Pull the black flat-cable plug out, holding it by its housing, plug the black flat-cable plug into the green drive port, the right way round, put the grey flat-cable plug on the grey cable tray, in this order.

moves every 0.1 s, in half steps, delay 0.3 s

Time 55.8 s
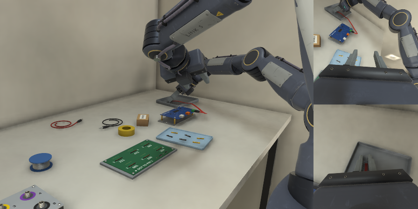C516 R515581549435573520529500596013e587526467 L530537434549553569587464466050e545472338

hold
hold
hold
R503496497
R503488497
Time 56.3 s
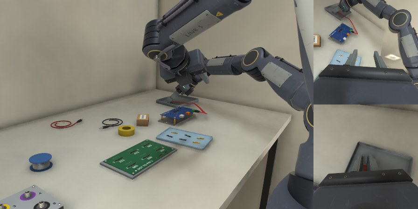C516 R515582549435573519529500596021e586526467 L530537434549553569587464466050e545472338

R501470498
R503456495
R505454495
R515454486500502502510
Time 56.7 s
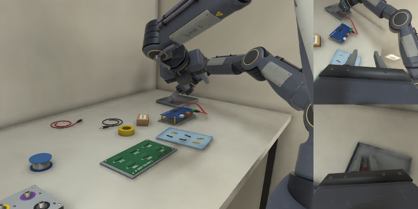C516 R515579549435573519529500596021e587525467 L530537434549553569587464466050e545472337

R531446476503508505500
R548440463504514507521
R559440454504518507500
R563442453504518509512e576414450
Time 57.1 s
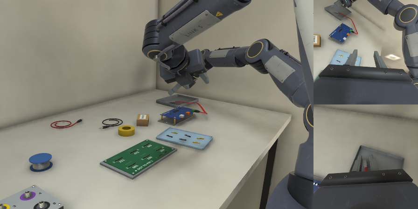C516 R519569547434572522532500595027e592514464 L530537435549552569587464466050e545472338

R563444453502516510500
R555452457502514508505
R539460467501512506500
R526476479
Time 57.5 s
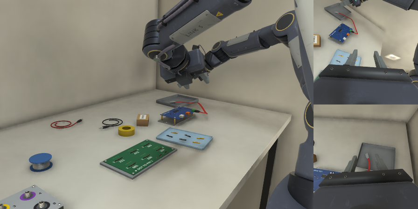C516 R532557538433567533544499590053e608494453 L530537434549552569587464466050e545473337

R514486488500502502500
R509492494
hold
hold
